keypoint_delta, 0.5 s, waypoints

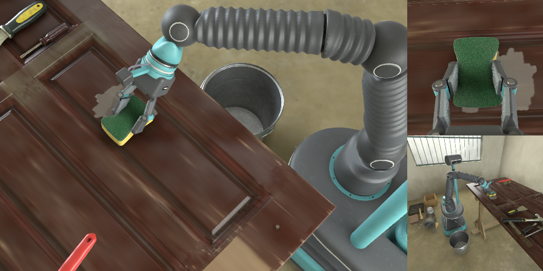R -114 1049 534, -46 76 -46, -71 0 71, 48. Camera 1892, 4 90 43, 100 -4 0

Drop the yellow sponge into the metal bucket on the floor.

R544469466499500503505501496
